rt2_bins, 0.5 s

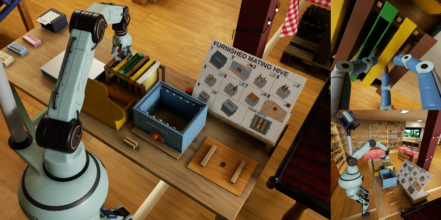R 541 273 149, 0 0 -100, -14 99 0, 34, tips 0 -25 147, 21 12 147, -21 13 146. Base. Camera -295 -681 1284, 48 40 -78, 64 -77 0

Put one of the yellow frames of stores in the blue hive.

0 128 128 114 128 128 128 194 128 128 128 128 128 128 128 128 128 128 128 128
